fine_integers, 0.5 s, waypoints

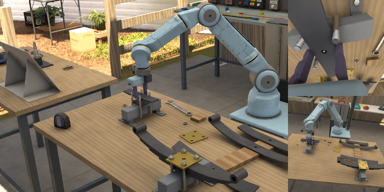R 528 -308 115, 1 1 -100, -100 0 -1, 44. Camera 1645 1115 824, -57 -73 -37, -77 64 -7
52773,-30753,11509,-22116,22092,-30,4400

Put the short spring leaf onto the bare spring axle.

52802,-30771,8851,-22072,22265,-127,3418
